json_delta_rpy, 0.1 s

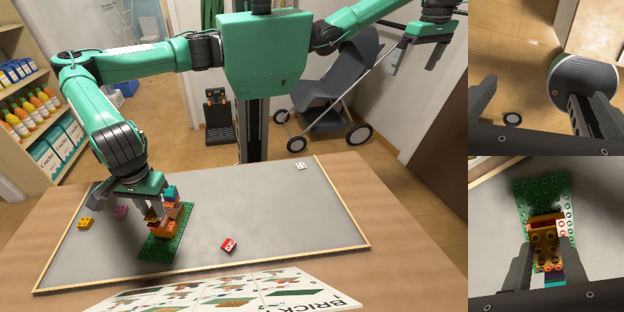R 598 -426 130, 1 0 -100, -34 -94 -1, 31. L 397 370 320, 0 0 -100, 0 -100 0, 110. Base. Camera 954 -251 567, -76 9 -65, 17 98 -7

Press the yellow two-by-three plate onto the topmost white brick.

{"right": {"position": {"x": 0.3, "y": -0.2, "z": 3.7}, "rotation": {"roll": -0.2, "pitch": -0.2, "yaw": -0.1}, "grip": 0.38}, "left": {"position": {"x": 0.4, "y": -0.3, "z": -0.1}}}
